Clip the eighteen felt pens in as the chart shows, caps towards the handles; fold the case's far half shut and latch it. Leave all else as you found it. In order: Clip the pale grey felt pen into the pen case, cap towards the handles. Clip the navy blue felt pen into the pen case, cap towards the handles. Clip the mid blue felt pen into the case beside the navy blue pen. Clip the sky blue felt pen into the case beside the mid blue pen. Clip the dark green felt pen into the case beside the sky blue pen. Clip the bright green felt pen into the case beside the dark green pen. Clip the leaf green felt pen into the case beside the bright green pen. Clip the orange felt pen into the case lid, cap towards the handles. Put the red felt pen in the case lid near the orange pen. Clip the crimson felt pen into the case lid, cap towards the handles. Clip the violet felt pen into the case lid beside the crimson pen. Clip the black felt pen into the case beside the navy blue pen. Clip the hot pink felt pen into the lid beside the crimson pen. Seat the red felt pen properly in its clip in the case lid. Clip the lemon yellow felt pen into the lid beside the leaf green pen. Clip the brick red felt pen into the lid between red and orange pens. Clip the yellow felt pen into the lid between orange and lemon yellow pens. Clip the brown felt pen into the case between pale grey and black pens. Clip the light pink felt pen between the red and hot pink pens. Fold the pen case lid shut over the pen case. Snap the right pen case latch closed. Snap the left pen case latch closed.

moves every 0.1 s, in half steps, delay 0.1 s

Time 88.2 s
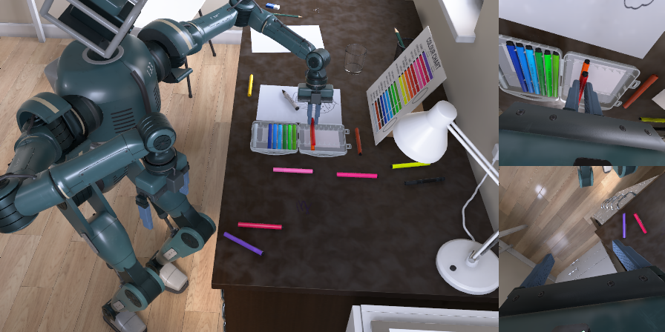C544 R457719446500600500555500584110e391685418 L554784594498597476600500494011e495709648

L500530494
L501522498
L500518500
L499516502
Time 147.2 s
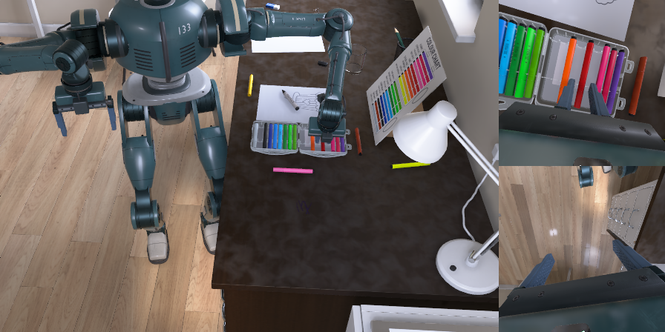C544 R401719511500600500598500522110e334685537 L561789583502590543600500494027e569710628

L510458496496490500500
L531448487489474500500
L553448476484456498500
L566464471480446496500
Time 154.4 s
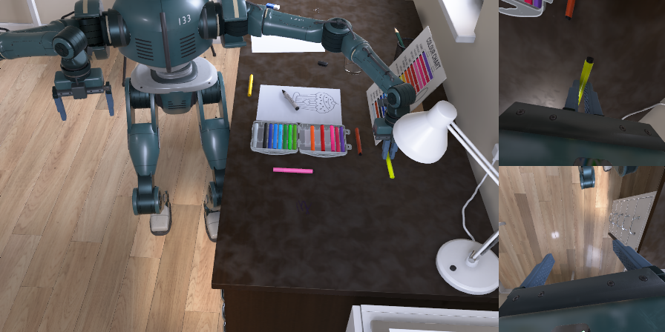C544 R394719536500600500599500515110e329685566 L603773551500600494600501502011e567710620

B437514475
B434515473
B433515473
B433515473
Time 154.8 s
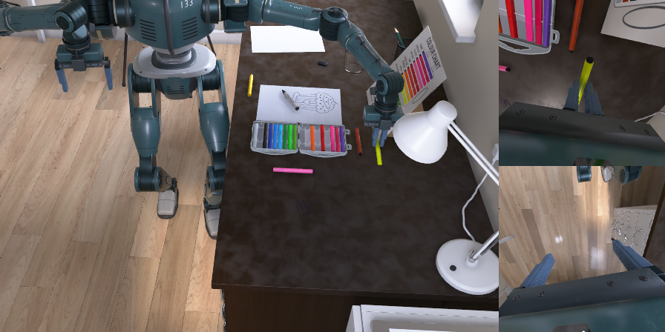C544 R389719564500600500600500509110e326685603 L598773565499600494600500495011e567710638

B434515473
B436514474
B441513476
B447512479
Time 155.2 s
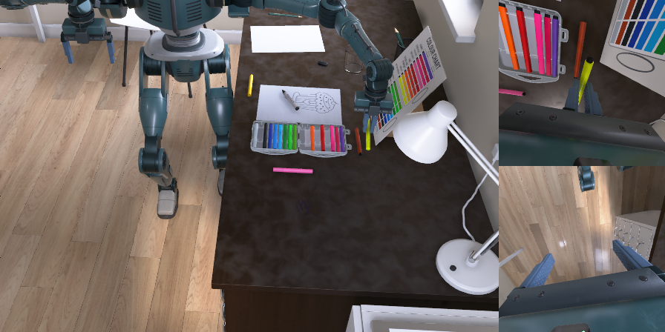C544 R385719596500600500600500501110e325685640 L594773581499600494599500487011e568710656

B454510481
B461508484
B470506488
B479504492
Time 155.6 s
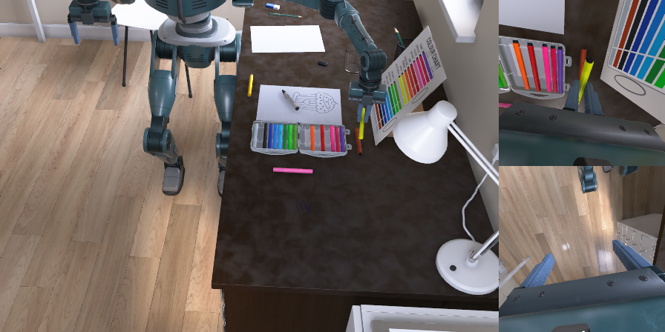C544 R384719618500600500600500495110e326685663 L592773591498600494598500482011e570710667

B489502496
hold
hold
hold
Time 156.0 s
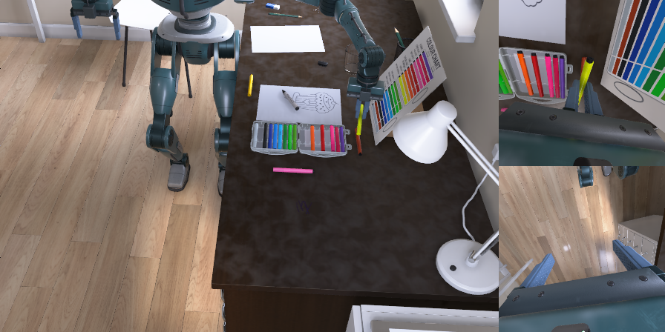C544 R384719623500600500600500494110e327685666 L591773594498600494598500481011e570710669

hold
hold
L481500499496496500500
L460500497491492501500
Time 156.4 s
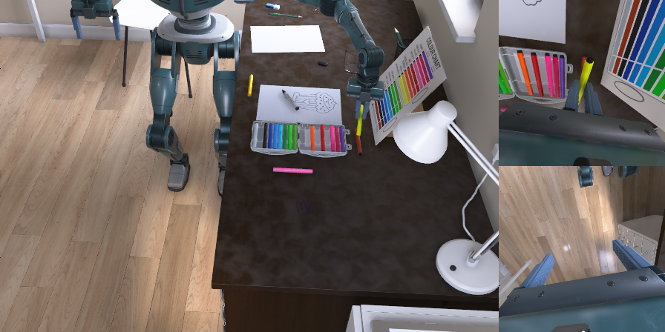C544 R384719623500600500600500494110e327685666 L591773594498600493598500481011e571710670

L439500495484490502500
L427502494481488503500
L427506494481486503500
L437512496484488502500
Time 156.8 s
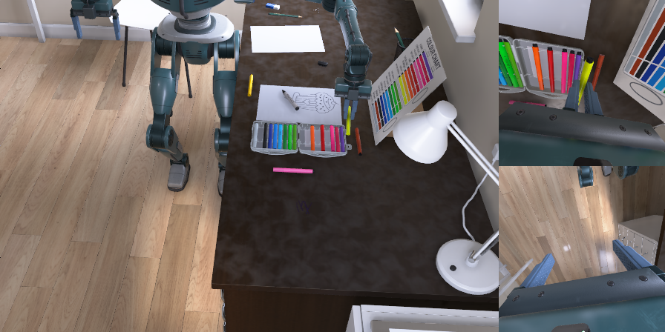C544 R384719623500600500600500494110e327685666 L577774593498598482599500489011e574710678

L460520497490492503500
L479524498
L492516499
L498506499498500499500
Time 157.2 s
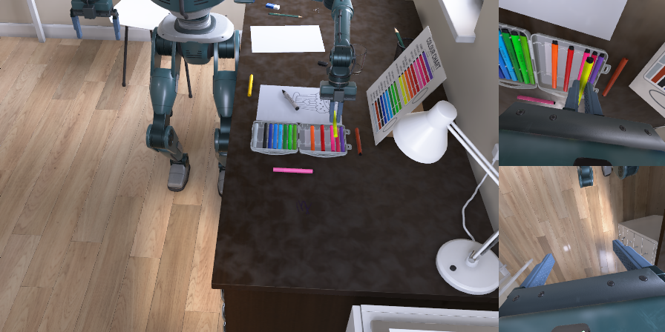C544 R384719623500600500600500494110e327685666 L570778592498597476600500494011e575711679

L500500500
hold
L503502499
L502518494
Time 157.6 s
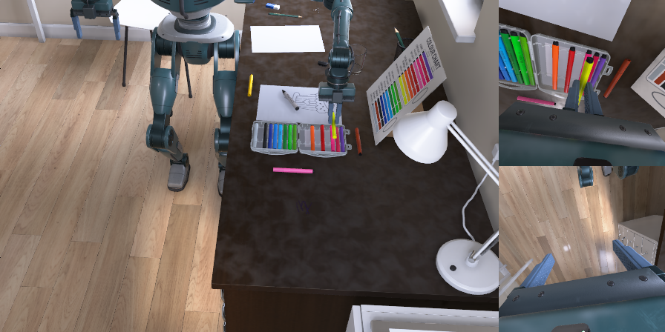C544 R384719623500600500600500494110e327685666 L570778592499597475600500495011e575711679

L501536487
L501542487500502500500
L501538492
L502530496
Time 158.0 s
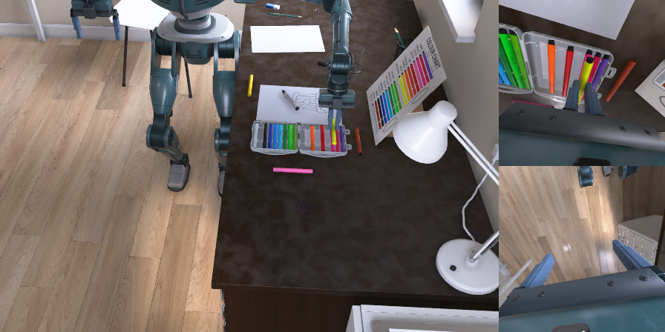C544 R384719623500600500600500494110e327685666 L570785590498597475600500494011e574713676

L498522499
L500518500
L500514500
L500510500
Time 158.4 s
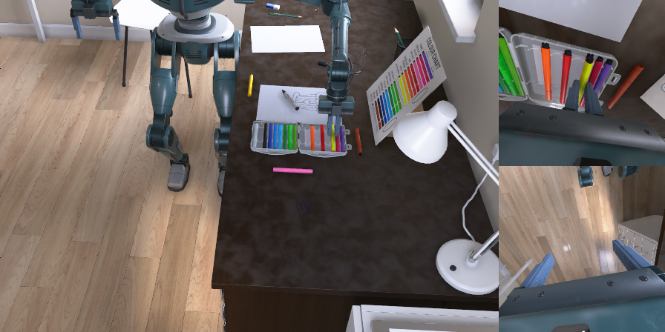C544 R384719623500600500600500494110e327685666 L570789590498597475600500494011e573714675

hold
hold
L502498501
L500486500
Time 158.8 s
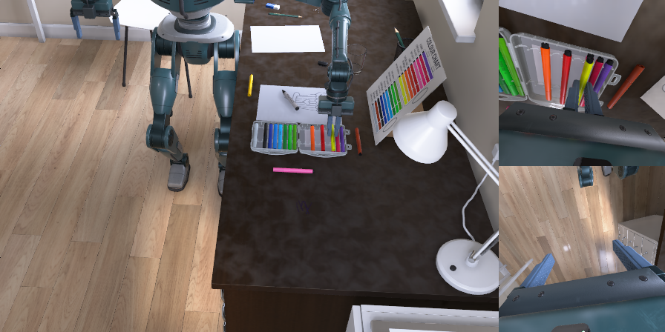C544 R384719623500600500600500494110e327685666 L570789590498597475600500494011e573714675

L494478500
L484476502
L471484503
L460494503e500494496
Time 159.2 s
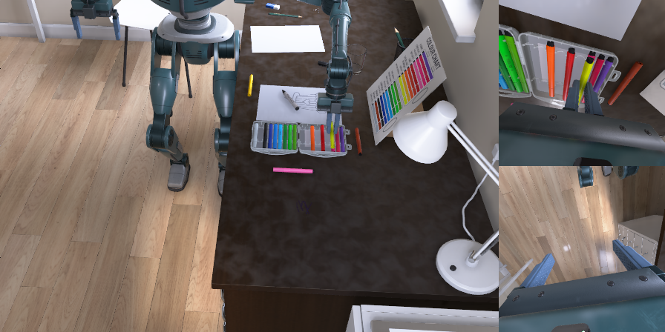C544 R384719623500600500600500494110e327685666 L567785590499597475600500494011e574713676

L465506501502500501500e498494495
L481514499
L494518500
L500518500
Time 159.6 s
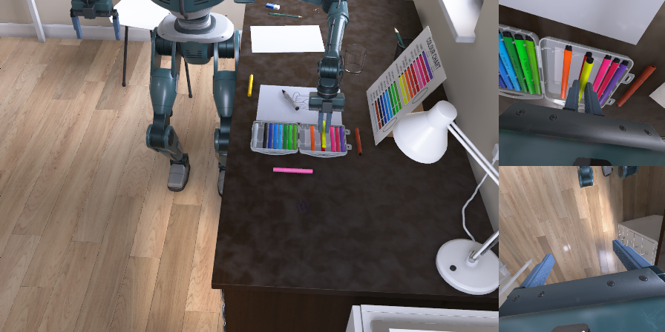C544 R384719623500600500600500494110e327685666 L562787590498597476600500494011e573713675

L500518500
L499516502
L499510502
hold
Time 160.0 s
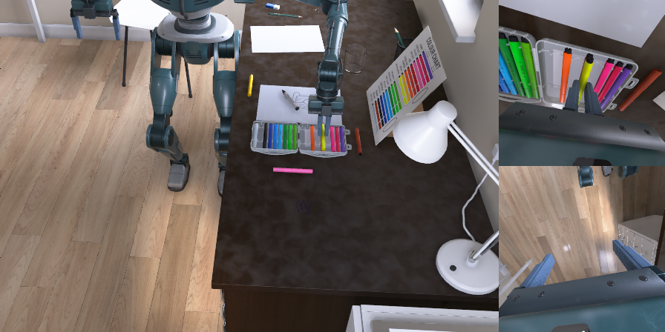C544 R384719623500600500600500494110e327685666 L562789590498597475600500494011e573713674

hold
L499502502
L497494501
L487486501
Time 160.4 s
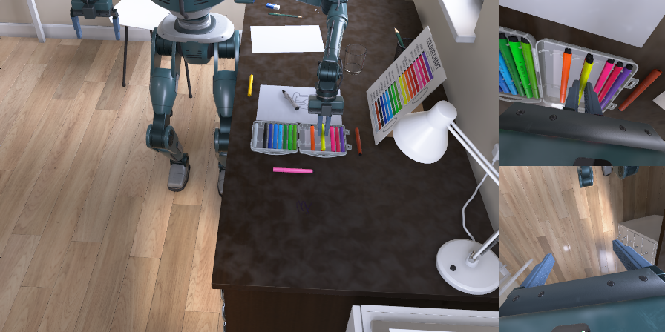C544 R384719623500600500600500494110e327685666 L562789590498597476600500494011e573713674

L474482500
L461488501
L452496502
L449500503
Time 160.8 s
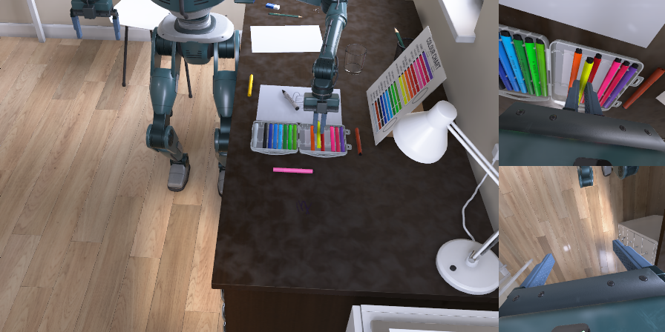C544 R384719623500600500600500494110e327685666 L554786591499597476600500494011e573713674

L451502504
L462506504
L476512501
L489512500
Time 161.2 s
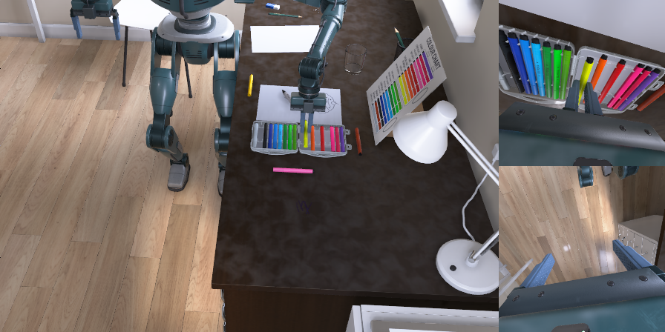C544 R384719623500600500600500494110e327685666 L547787591499597476600500494011e572714672

L496508500
hold
hold
hold
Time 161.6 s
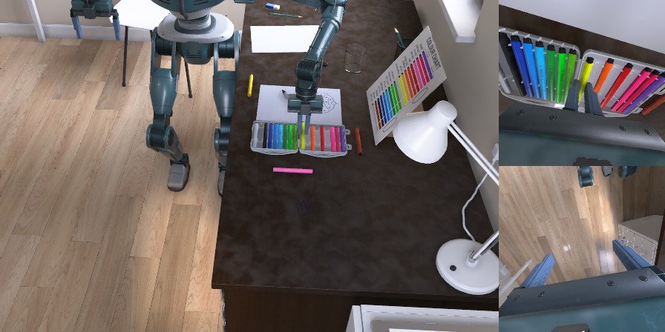C544 R384719623500600500600500494110e327685666 L545789591498597476600500494011e572714672

L500500500500500500516
hold
hold
hold
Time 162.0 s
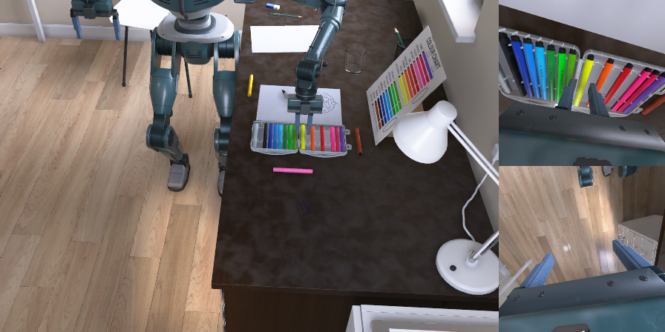C544 R384719623500600500600500494110e327685666 L545789591498597476600500494027e572714672

L503488503500502500500
L510470508500504500500
L525458523501510498500
L548456548504518495500
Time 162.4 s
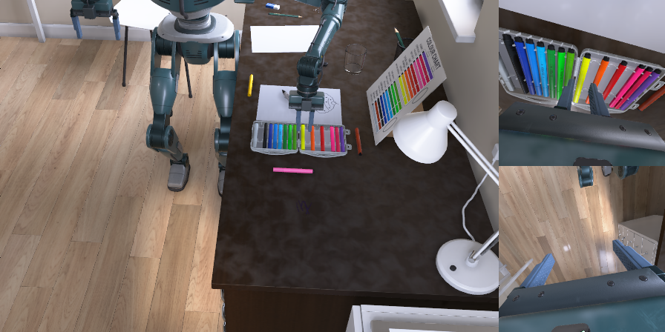C544 R384719623500600500600500494110e327685666 L549782595498597477599499488027e573712675

L565464568505524493500
L570476576505528493500
L572488579505530493500
L572494579505532493500
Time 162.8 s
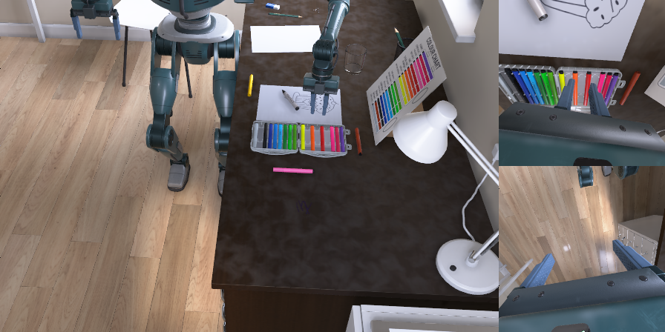C544 R384719623500600500600500494110e327685666 L562778609499598480595495471027e578708692

L571496581504532495500
L571496581504532495500e503486577
L568496582505534493500e500492574
L566496583505536493500
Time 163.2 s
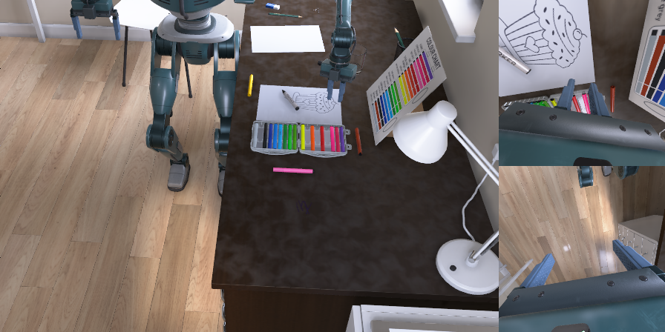C544 R384719623500600500600500494110e327686666 L579777629498599483583492445027e579705709

L565496585504536495500
L564498587504536495500
L564500587502536494500
L565500585502536494500e483496562
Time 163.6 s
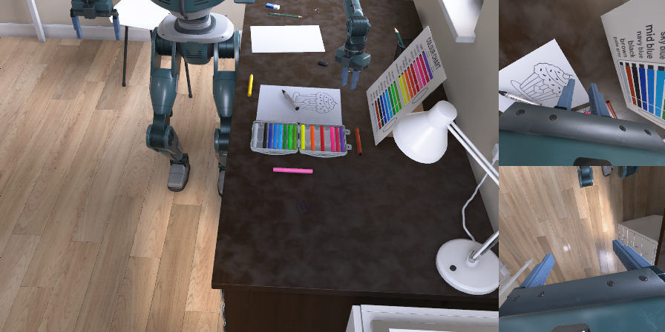C544 R384719623500600500600500494110e327685666 L591777645497599485568491427027e576702723

L565502585502536494500
L566502583501536492500
L568504577501536492500
L571504570501536492500
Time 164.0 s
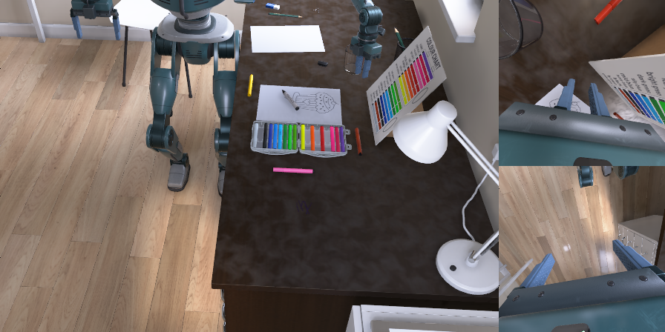C544 R384719623500600500600500494110e327685666 L605777662498599486547489412027e573702733

L575504561500536494500
L579504550499536493500
L583506534499536493500
L589508521499538493500
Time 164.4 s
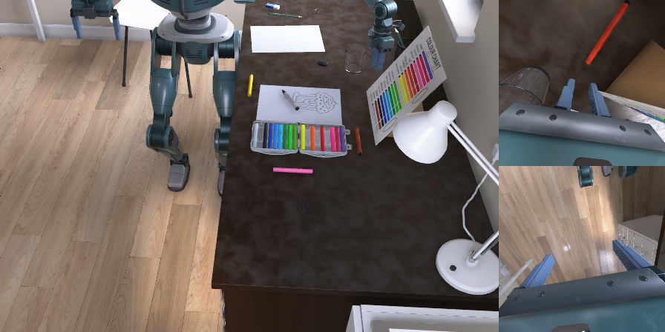C544 R384719623500600500600500494110e327685666 L624779673499599485518486403027e573704733

L586510507499536493500
L581512496498530495500
L565514490497524497500
L545516490499518497500
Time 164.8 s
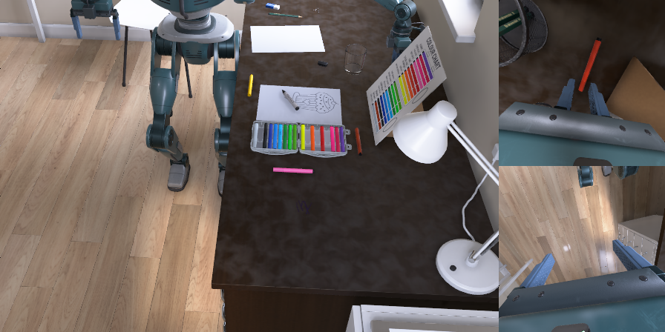C544 R384719623500600500600500494110e327685666 L640781672498599483498483401027e577708720

L526514493499510497500
hold
L503502499501500498500
L500500500
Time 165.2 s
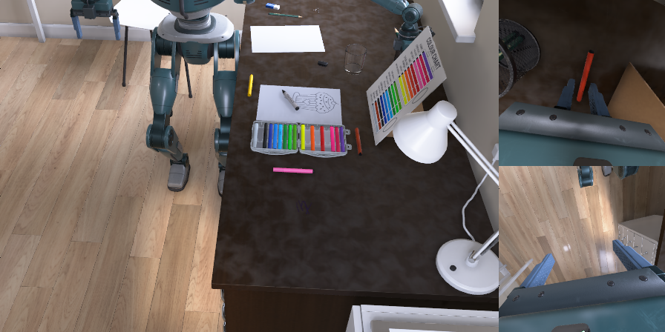C544 R384719623500600500600500494110e327685666 L642783672499599483495483402027e578709714

hold
L502510496500500500495
L505526487
L508540480
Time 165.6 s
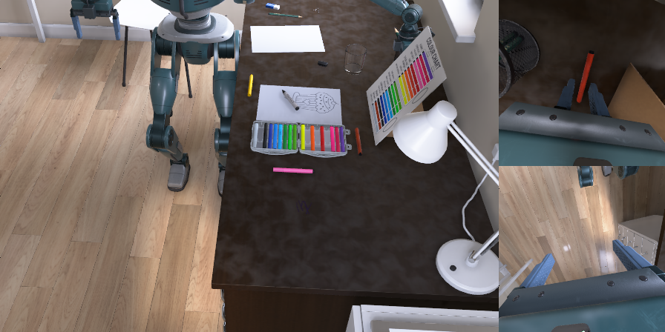C544 R384719623500600500600500494110e327685666 L642786671499599483495483402022e579710712

L508544481500498500500
L507536488499498497500
L504524495
L502514501
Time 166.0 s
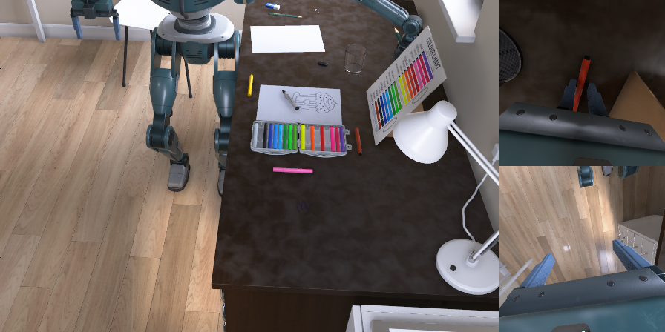C544 R384719623500600500600500494110e327685666 L644793668499598482496482402022e579712703

hold
hold
hold
L500500500500500500485
L500500500
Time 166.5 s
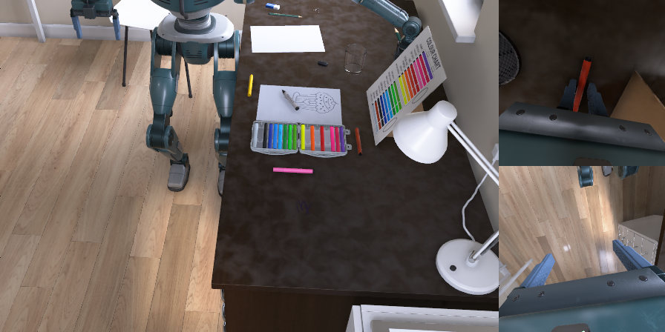C544 R384719623500600500600500494110e327685666 L644794668500598483495483402017e579711702

hold
hold
hold
hold
L497492503
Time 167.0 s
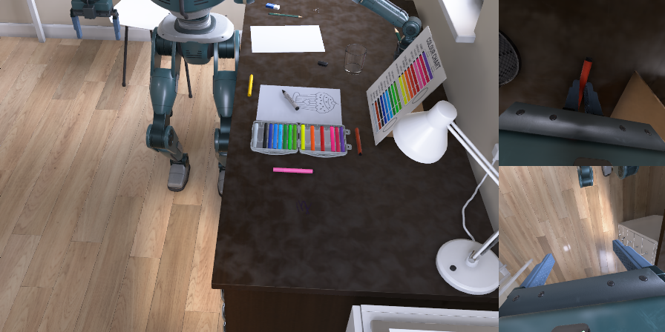C544 R384719623500600500600500494110e327685666 L644794668500598482495482402011e579711702

L495474511501498503500
L490458524499492502500
L480452539498484504500
L474444554497480503500
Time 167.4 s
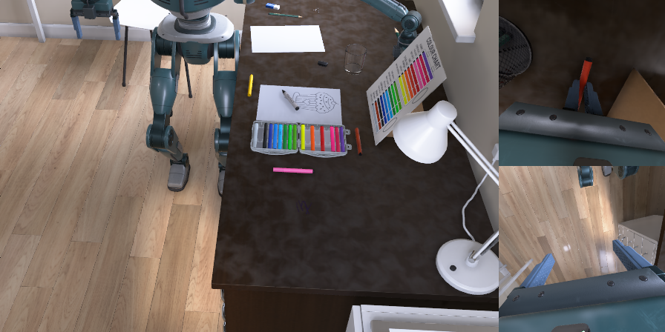C544 R384719623500600500600500494110e327685666 L641786673499598483502483402011e578710715

L457450547497474503500
L438458531497466503500
L422468496498464504500
L413474464498466504500
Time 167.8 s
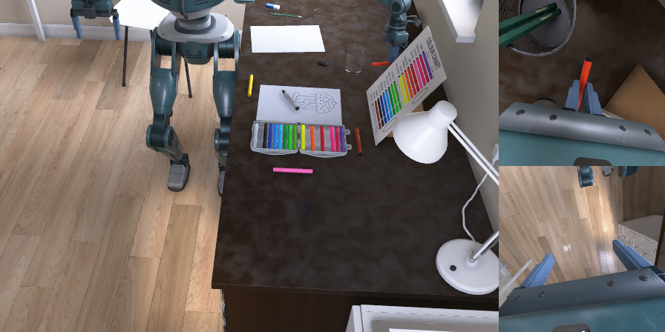C544 R384719623500600500600500494110e327685666 L629777680502598481524481405011e572703735

L413484438501470503500
L418488426501472503500
L421492418499474502500
L426492418499476502500
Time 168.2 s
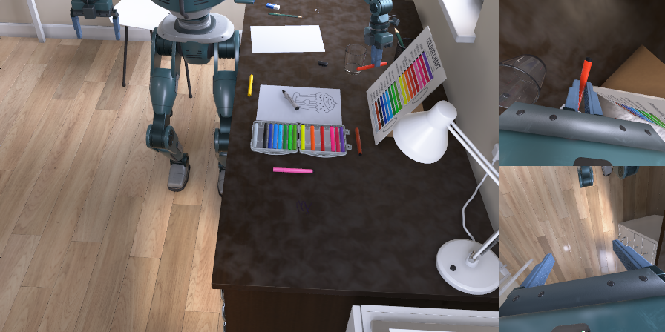C544 R384719623500600500600500494110e327685666 L610773663506598483545482413011e571697736

L426494416501476503500
L429496415502476501500
L430498413502476501500
L433498414502476501500
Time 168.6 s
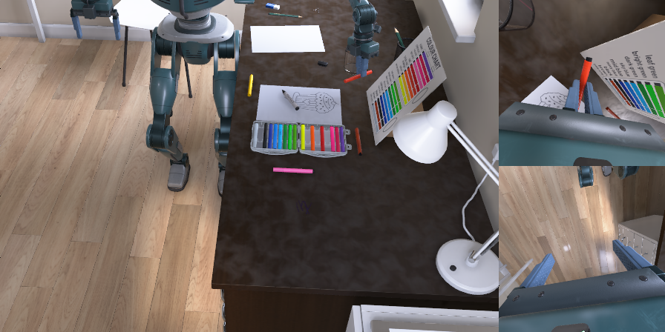C544 R384719623500600500600500494110e327685666 L595772645508599486560484422011e575697725

L433498414503474503500
L432500412503472503500
L433504414504468502500
L433506414506466502500
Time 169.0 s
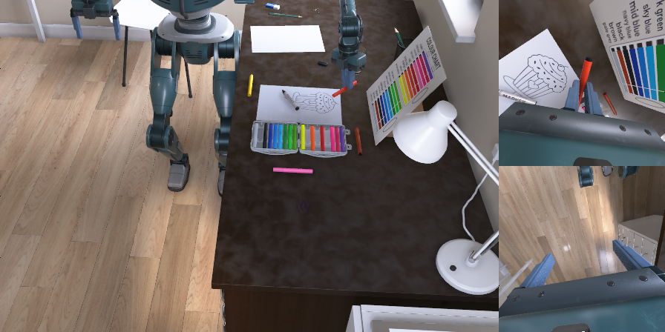C544 R384719623500600500600500494110e327685666 L580772627510599491576487436011e579702708

L434506419506464502500
L434508423505462504500
L435510430504462506500
L435510432502462505500
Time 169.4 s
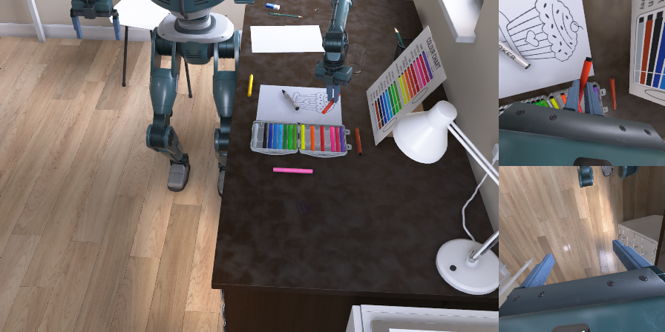C544 R384719623500600500600500494110e327685666 L566774611508600498591492459011e577710687

L432510433501462507500
L428508434501464509500e472516421
L431510437501466509500e470514431
L438512445500470506500e469514438
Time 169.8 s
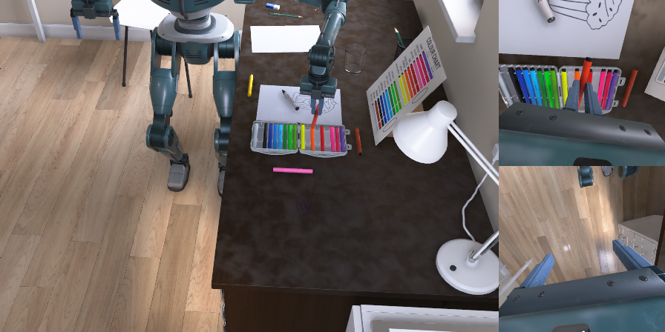C544 R384719623500600500600500494110e327685666 L553776598503600500598497481011e571715671

L453518461498478506500e477516460
L468518474498486504500
L482512486499492502500
hold
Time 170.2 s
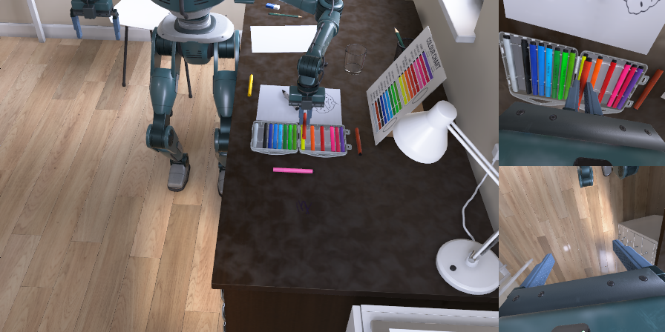C544 R384719623500600500600500494110e327685666 L546779592500600500600500493011e567717664

hold
L502500501
hold
hold
L502518501
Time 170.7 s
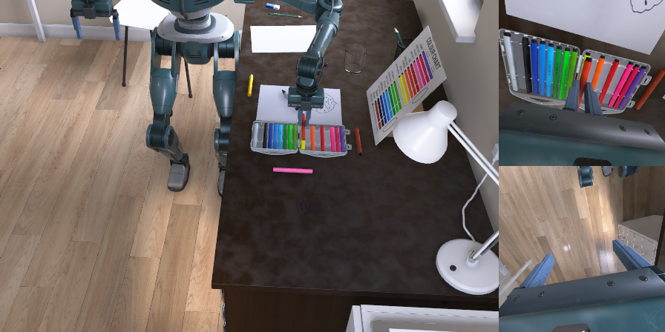C544 R384719623500600500600500494110e327685666 L546779592500600499600500493011e567717664

L502534501
L502540501
L503534499499498502500
L502526501
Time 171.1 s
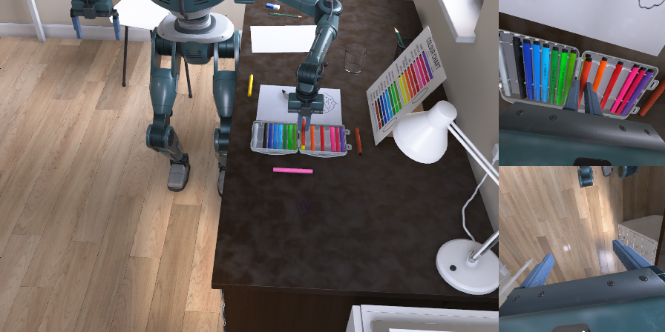C544 R384719623500600500600500494110e327685666 L546787592500600499600500494011e566720664

L500520500500500500500
L500518500
L500516500
L497516501
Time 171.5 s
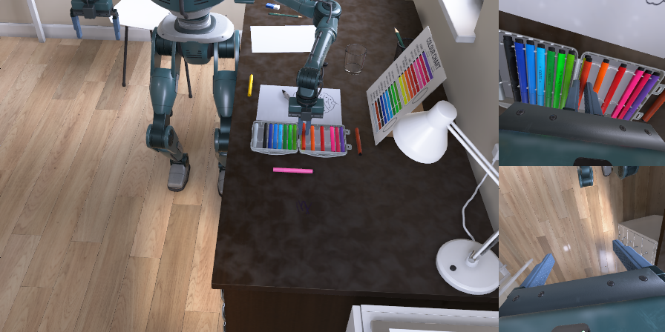C544 R384719623500600500600500494110e327685666 L546789592500600499600500494011e566721663

hold
hold
L499508502
L500500500
L508494501
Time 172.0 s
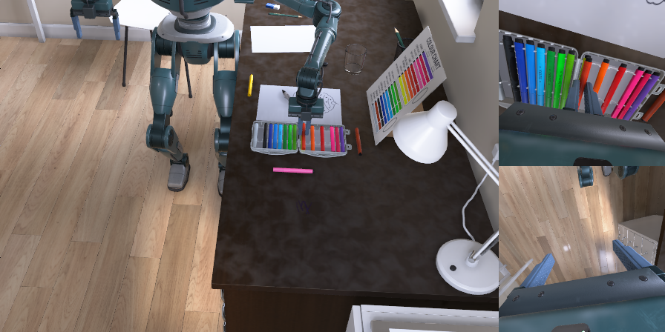C544 R384719623500600500600500494110e327685666 L546789592500600499600500494011e566721663

L517488500
L529488499
L538496498
L540500497
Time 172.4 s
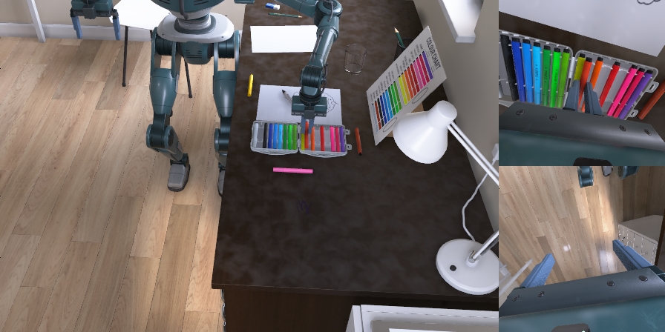C544 R384719623500600500600500494110e327685666 L552787592500600500600500494011e567720664

L538502498
L529506499
L518512499
L507512499
